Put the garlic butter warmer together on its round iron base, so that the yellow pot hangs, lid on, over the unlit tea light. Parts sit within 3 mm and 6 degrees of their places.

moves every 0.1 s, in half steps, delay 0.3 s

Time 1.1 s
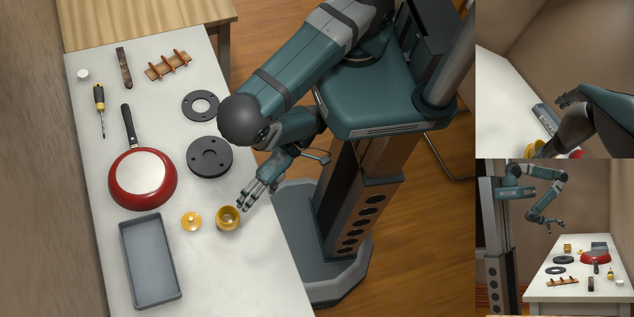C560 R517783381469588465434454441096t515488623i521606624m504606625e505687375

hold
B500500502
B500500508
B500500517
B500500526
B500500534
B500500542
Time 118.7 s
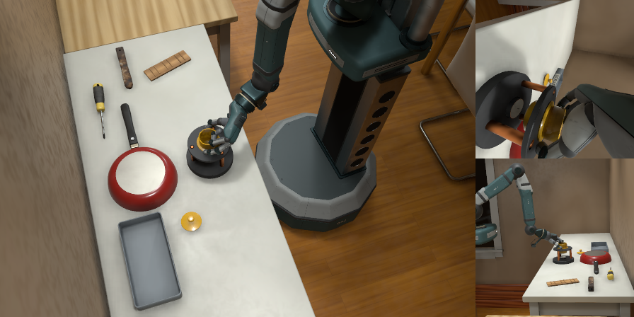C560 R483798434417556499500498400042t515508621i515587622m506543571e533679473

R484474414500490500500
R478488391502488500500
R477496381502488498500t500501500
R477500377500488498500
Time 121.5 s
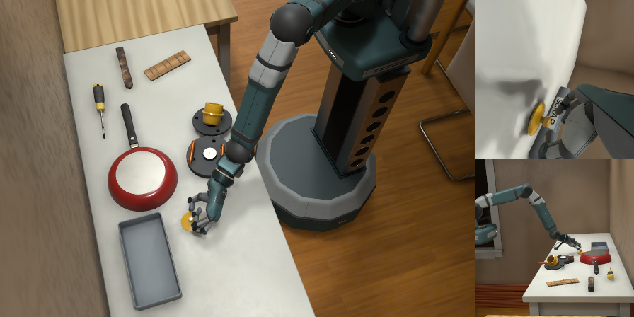C560 R471816381419557485518500402021t516522607i517571608m505544574e534707454

R496508500i500501500
hold
hold
Rt501505500i500496501
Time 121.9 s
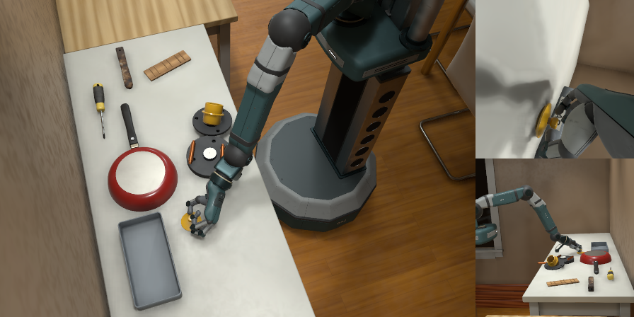C560 R470819381419557486518500402019t516523606i517570607m507544574e533710453

hold
Ri500495501
Ri501495500
Rt501501500i501494500
Rt500497500i501494500
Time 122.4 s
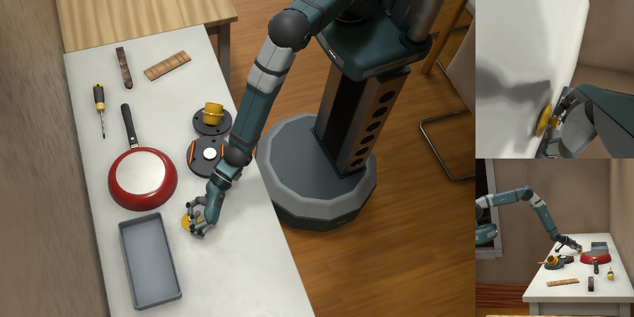C560 R470819381419557486518500402013t517527607i517567608m507544574e533711453

Ri501495500
Ri500494500
Ri501494500
Ri501494500
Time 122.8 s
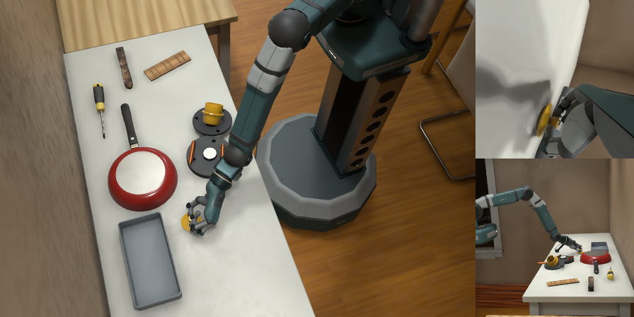C560 R470819381419557486518500402010t518527607i518561608m507543574e533711453

Ri500499499
Rt500504499i500498498m500500499
Rt501507497i501496496m500500497
Rt501509497i502493496
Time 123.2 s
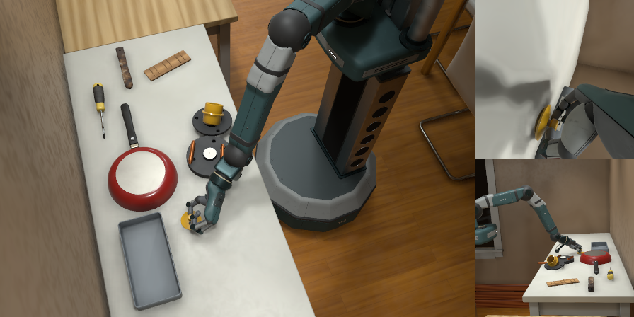C560 R470819381419557486518500402010t517525607i519555609m507543574e533711453

R500488500i501493496m500500497
R500466502t500506498i501491496m500500497
R504440518500502500500m500500497
R510420547500504500500m500500497
